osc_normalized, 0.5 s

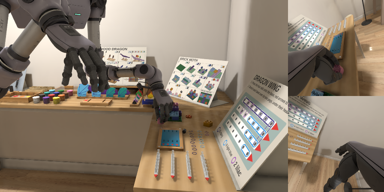R 450 -330 308, 0 0 -100, 100 0 0, 96, tips 15 -12 123, 26 105 124, 5 106 125, -16 106 122, -40 102 103. L 403 217 36, 0 0 -100, -81 59 0, 23, tips 15 -27 124, 22 -65 125, 5 -65 125, -12 -41 58, -27 -38 54. Base. Camera 838 -745 414, -46 85 -25, 88 48 -1

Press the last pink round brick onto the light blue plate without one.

[0.000, 0.000, 0.000, 0.000, 0.000, 0.000, -1.00, 0.000, 0.000, 0.000, 0.000, 0.000, 0.000, 0.000, 0.000, 0.000, 0.000, 0.000, 0.000, 0.000, 0.000, 0.000, 0.168, 0.469, 0.203, -0.027, -0.004, 0.276, 0.82, 0.000, 0.000, 0.000, 0.000, 0.000, 0.000, 0.000, 0.000, 0.000, 0.000, -0.006, -0.007, -0.001, -0.006, -0.009, 0.000, 0.000, 0.000]
